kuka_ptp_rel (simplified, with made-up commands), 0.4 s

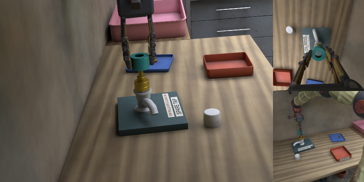R joints -35 55 12 50 0 63 103, 691 461 173, 1 1 -100, 93 37 1, 49. Torso joints 312. Camera 341 1535 559, 30 -87 -39, -95 -29 -9

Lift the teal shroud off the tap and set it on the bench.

PTP_REL {A1 3.91, A2 -4.75, A3 0.75, A4 3.55, A5 0.09, A6 0.52, A7 -3.95}
GRIP(45.9)
